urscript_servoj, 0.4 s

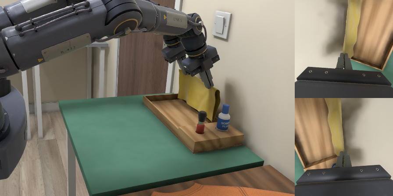R joints -9 71 23 39 -57 56 -56, 763 -47 153, 50 0 -87, 87 0 50, 2. L joints -5 65 17 45 -49 51 -62, 762 110 154, 49 -1 -87, -87 0 -49, 2. Torso joints 499. Base. Camera 174 -847 455, 39 85 -36, 92 -38 8
servoj([-0.1579, 1.2323, 0.4002, 0.6846, -1.0015, 0.9739, -0.9761]) # right
rq_move(249) # right
servoj([-0.0806, 1.1360, 0.2954, 0.7836, -0.8568, 0.8957, -1.0802]) # left
rq_move(250) # left
set_torso([0.499])
set_base([0.000, 0.000, 0.0000])

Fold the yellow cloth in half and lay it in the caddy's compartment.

servoj([-0.1412, 1.2885, 0.3807, 0.6934, -1.0311, 0.9002, -0.9430]) # right
rq_move(242) # right
servoj([-0.0665, 1.1890, 0.2640, 0.8031, -0.8801, 0.8026, -1.0437]) # left
rq_move(255) # left
set_base([0.000, 0.000, -0.0001])
